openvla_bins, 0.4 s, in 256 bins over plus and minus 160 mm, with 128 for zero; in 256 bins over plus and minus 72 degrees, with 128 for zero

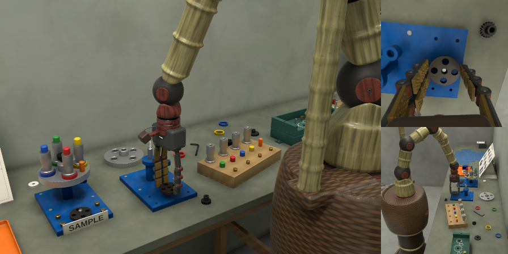R -61 162 1116, -1 93 36, 67 28 -69, 57. Base. Camera 618, 1 -93 -37

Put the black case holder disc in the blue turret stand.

127 138 132 128 128 128 91 128 128 128
